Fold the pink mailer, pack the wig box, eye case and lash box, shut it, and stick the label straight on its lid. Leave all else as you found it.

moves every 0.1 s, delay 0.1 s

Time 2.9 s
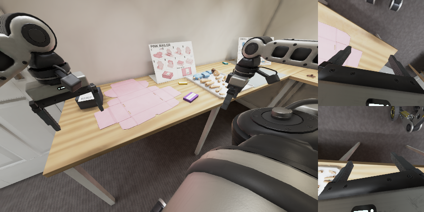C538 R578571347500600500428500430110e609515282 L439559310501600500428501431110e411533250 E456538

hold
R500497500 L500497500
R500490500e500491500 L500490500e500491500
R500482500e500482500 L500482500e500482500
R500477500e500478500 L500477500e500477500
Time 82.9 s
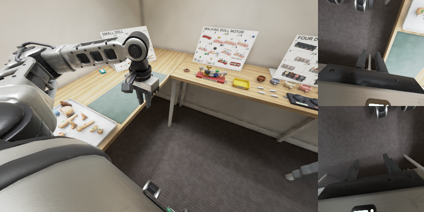C546 R593578260500600500415500552069e622534195 L485578328500600500415500553026e413534324 E532546

B512500504
B523500507
B533500510
B541500513
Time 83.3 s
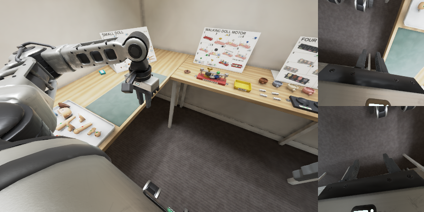C545 R593578260500600500415500552069e621534193 L485578328500600500415500553026e413534323 E532546

B548501515
B554501517
B559501518
B563501520
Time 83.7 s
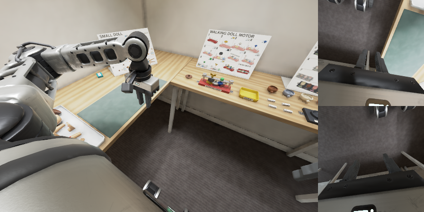C545 R593578260500600500415500552069e620534191 L485578328500600500415500553026e412534322 E532546

B566501521
B568502522
B569502522
R499500501 B568501521
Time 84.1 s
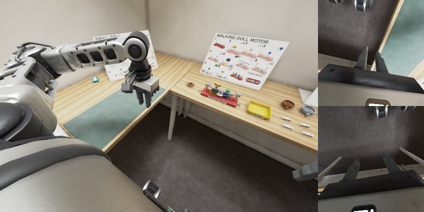C545 R593578260500600500415500552069e620534191 L485578328500600500415500553026e412534322 E532546

B566501521
B562501520
B557501518
R500500499 B552501516
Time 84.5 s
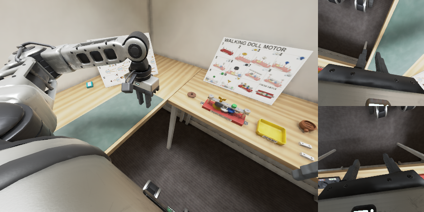C546 R593578261500600500415500552069e620534192 L485578328500600500415500553026e412534322 E532546

B545501514
B538500512
B529500510
B520500507
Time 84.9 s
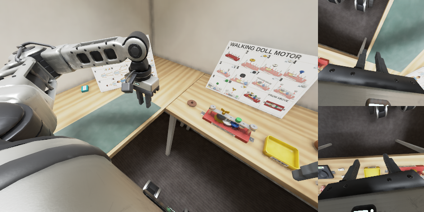C546 R593578260500600500415500552069e621534193 L485578328500600500415500553026e413534323 E532546

B511500503
hold
hold
hold
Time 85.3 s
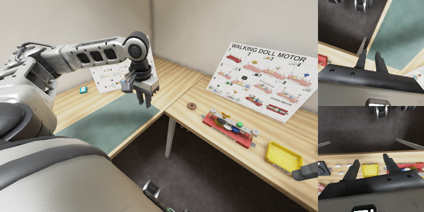C546 R593578260500600500415500552069e622534195 L485578328500600500415500553026e413534324 E532546

hold
hold
L480500510503495500540
L459501519506490500540
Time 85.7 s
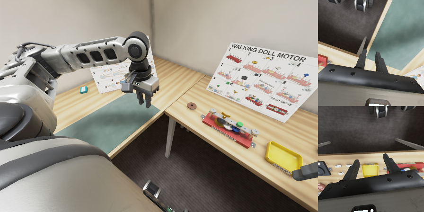C546 R593578260500600500415500552069e622534195 L484578328500600501415500552026e413534324 E532546

L450501522506489499540
L451502522506489499500
L452501523507488500500
L452501522507488500500
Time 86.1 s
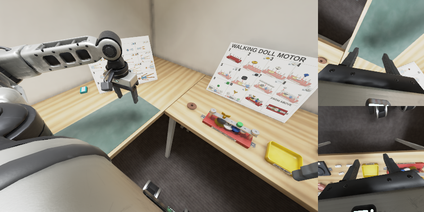C546 R593578260500600500415500552069e622534195 L463578338500599510407497536070e397531310 E532546

L452501523507488500500
L452501523506489500500
L452501522506489500500e485495470
L451501522507488500500
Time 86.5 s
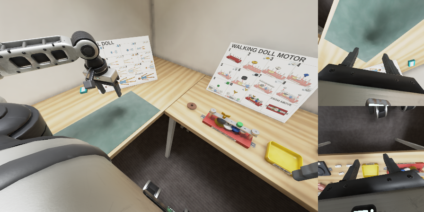C546 R593578260500600500415500552069e622534195 L442579348498598520402494519070e387526294 E532546

L451501522507488500500
L451501522507489500500
L452501522507489500500
L452501522507488500500
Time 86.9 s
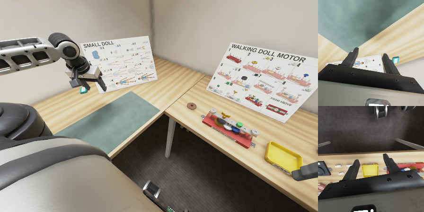C546 R593578260500600500415500552069e622534195 L420579358494596529400494501070e382524283 E532546

L452500522507488500500
L452501523507489500500e499502496
L454503526507488499500e500504501
L457505531507488499500e502505509
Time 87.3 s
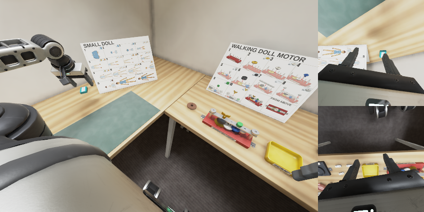C545 R593578260500600500415500552069e622534195 L399580368489592537402495483070e381523279 E532546

L461508535507488500500e505505519
L464510537507489500500e507506524
L467515537506490500500e509508526
L471521536505492500500
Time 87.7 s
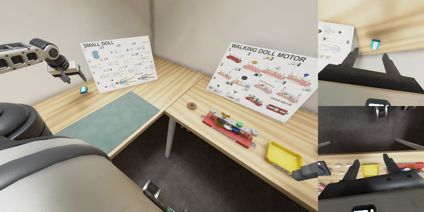C546 R593578260500600500415500552069e622534195 L381584383483588543406499465070e383526286 E532546

L476531531503495501500
L481536524
L489524514501500500500
hold
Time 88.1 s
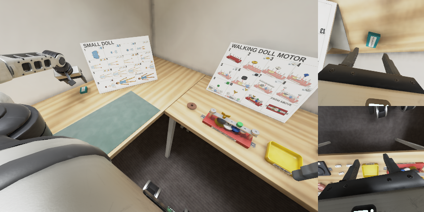C546 R593578260500600500415500552069e622534195 L371597395480587545409500459070e389530299 E532546

hold
hold
L501501501
hold
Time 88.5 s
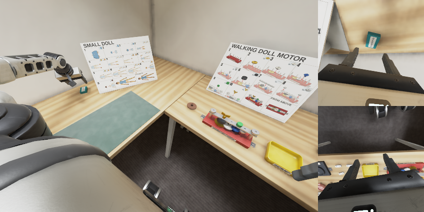C546 R593578260500600500415500552069e622534195 L371597395480587546408500460070e390530301 E532546

L500511501
L500529503
L499534504
L499525502
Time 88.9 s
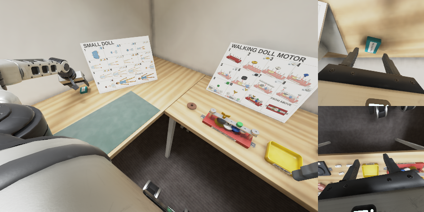C546 R593578260500600500415500552069e622534195 L371605396480587546408500460070e392532304 E532546

L500512500500500500460
L500504500500500500460
L500501500500500500460
hold
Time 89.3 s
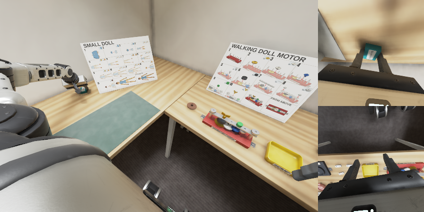C546 R593578260500600500415500552069e622534195 L370610396480587546409500460039e394534306 E532546

hold
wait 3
L502479495
L505459489499501500500
L512456480498504500500
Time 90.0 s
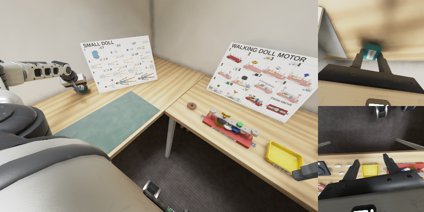C546 R593578260500600500415500552069e622534195 L371604395480587546408500460039e393532304 E532546

L522465474496508500500
L528471469494510500500
L531474467493511500500e488494471
L533477466493512500500
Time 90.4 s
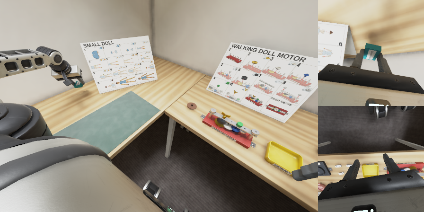C546 R593578260500600500415500552069e622534195 L381589383485589542404497471039e385526291 E532546

L535479467493512500500
L539483468492512501500
L543488470493511500500
L546493474493511500500
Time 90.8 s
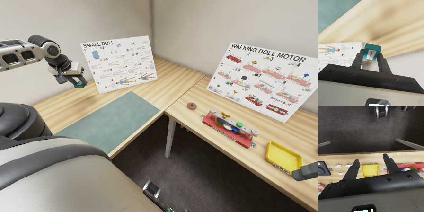C545 R593578260500600500415500552069e622534195 L397580369490593535401494489039e382524281 E532546

L548497476493511500500e501502504
L549500478493511500500e502504509
L549500478494510500500e504503513
L549500478494510500500
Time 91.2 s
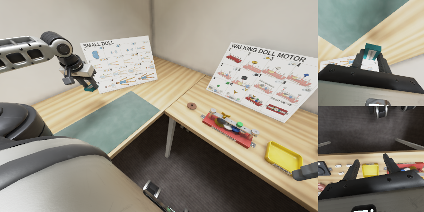C546 R593578260500600500415500552069e622534195 L417579359495596528400493505039e382524282 E532546

L549500478494510500500
L549499478494510500500
L548499478493510500500
L548499478493510500500
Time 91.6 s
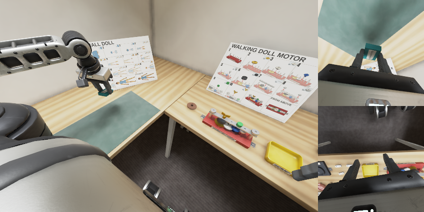C546 R593578260500600500415500552069e622534195 L439579349498598520402494520039e385525290 E532546

L548499478494510500500
L548499478494510500500
L548499479494510500500
L548500479494510500500
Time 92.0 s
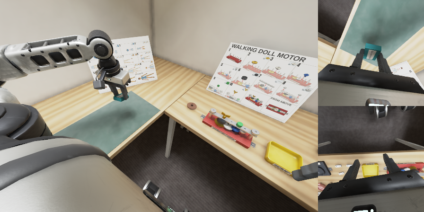C546 R593578260500600500415500552069e622534195 L460578339500599510407496536039e392529304 E532546

L548499478494510500500e535508537
L547499478494510500500
L544498480495510500500
L527499487497506500500
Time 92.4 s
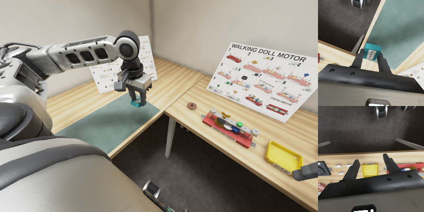C546 R593578260500600500415500552069e622534195 L480578330500600502413499550039e407533320 E532546

L509500495
hold
hold
B498500499
